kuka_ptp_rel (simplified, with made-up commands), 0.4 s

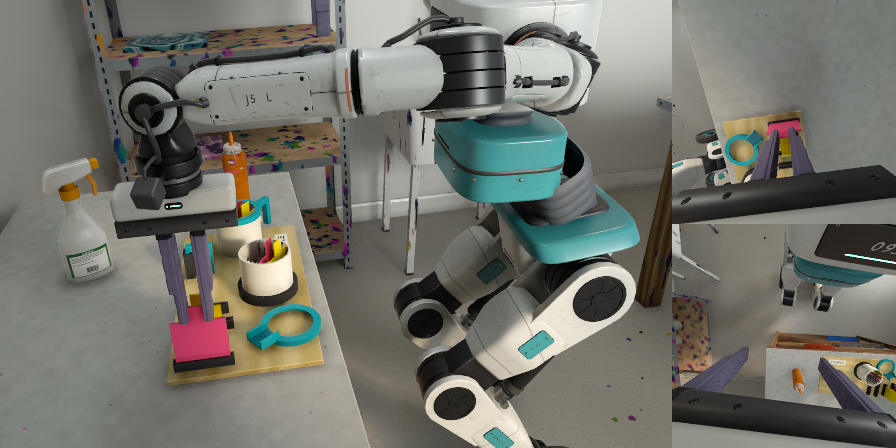R joints 148 32 -108 99 -41 98 -117, 349 -131 1048, 0 0 -100, 0 100 0, 128. L joints 111 50 -118 64 107 -85 -75, 552 430 815, 0 0 -100, 100 7 0, 18. Torso joints 198. Base. Camera 420 1037 1239, -6 -88 -47, -99 9 -4

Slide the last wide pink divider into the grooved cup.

L: PTP_REL {A1 7.41, A2 -1.63, A3 -0.35, A4 -0.11, A5 2.28, A6 -6.76, A7 6.27}
L: GRIP(13.8)
